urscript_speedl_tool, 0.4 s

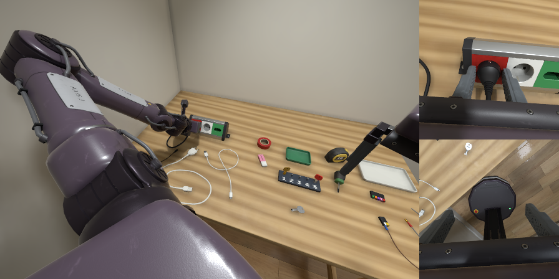R 259 223 110, 0 100 0, 59 0 -81, 110. L -71 523 624, 26 62 74, 95 -1 -32, 40. Camera 585, 0 71 71, 100 0 0

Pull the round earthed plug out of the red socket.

speedl(in_tool([0.000, -0.001, 0.000, 0.00, 0.00, 0.00]), a=5) # right
rq_move(0) # right
speedl(in_tool([0.000, -0.002, 0.012, 0.00, 0.00, -0.01]), a=5) # left
rq_move(162) # left
